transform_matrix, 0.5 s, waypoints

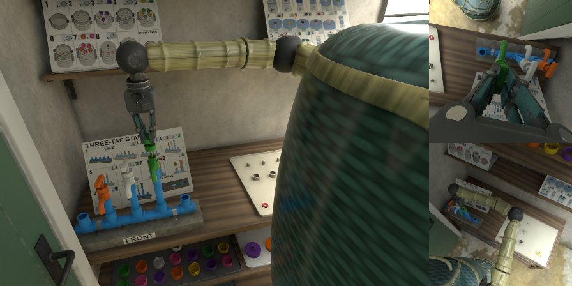R 581 318 389, 0 0 -100, 21 98 0, 14. Base. Camera -123 317 722, 84 -26 -48, -31 -95 -4
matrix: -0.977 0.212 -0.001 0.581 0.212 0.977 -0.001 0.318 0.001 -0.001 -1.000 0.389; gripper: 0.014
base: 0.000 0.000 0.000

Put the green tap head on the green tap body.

matrix: -0.977 0.212 0.000 0.580 0.212 0.977 -0.003 0.318 -0.001 -0.003 -1.000 0.362; gripper: 0.000
